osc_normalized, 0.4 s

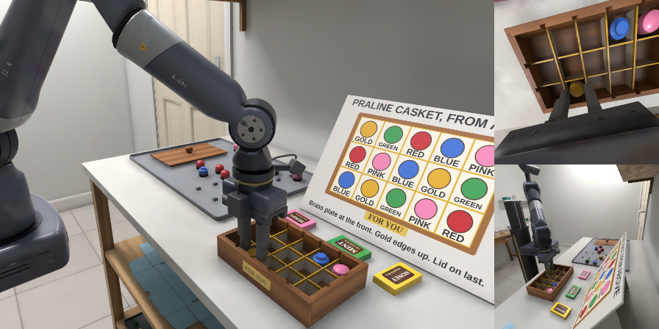R 382 -381 46, 1 -1 -100, 0 -100 1, 30. Base. Camera 9 -754 393, 65 68 -34, 72 -69 1

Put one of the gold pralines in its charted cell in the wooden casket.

[0.076, 0.090, 0.219, 0.003, 0.000, -0.070, 0.40, 0.000, 0.000, 0.000]
